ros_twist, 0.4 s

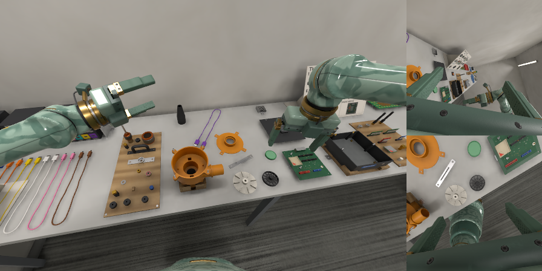R 417 -267 1056, 0 0 -100, -17 -98 1, 110. L 485 144 1184, 59 -81 0, -39 -29 87, 110. Base. Head 0 48. Camera 131 0 1412, 67 0 -74, 0 -100 0

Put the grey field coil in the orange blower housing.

right_twist: {linear: {x: 0.000, y: 0.000, z: 0.000}, angular: {x: 0.00, y: 0.00, z: 0.00}}
right_gripper: {position: 0.110}
left_twist: {linear: {x: -0.034, y: -0.053, z: -0.038}, angular: {x: 0.74, y: 0.40, z: -0.27}}
left_gripper: {position: 0.110}
cmd_vel: {linear: {x: 0.000, y: 0.000}, angular: {z: 0.000}}
head: {pan: 0.00, tilt: 0.00}
